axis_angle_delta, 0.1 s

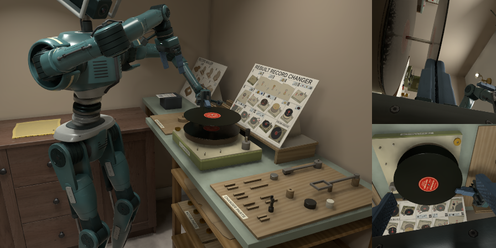R 367 86 367, 15 23 -96, -84 54 -1, 110. L 440 309 154, 50 -87 0, 0 0 100, 1. Base. Camera 918 -1005 583, -39 85 -35, 91 42 1

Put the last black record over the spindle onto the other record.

right position: 0.0 0.0 0.0
left position: -0.1 -0.1 -0.3; rotation: -0.81 -0.59 0.00 0.4; gripper: 0.0
base: 0.0 0.0 0.0
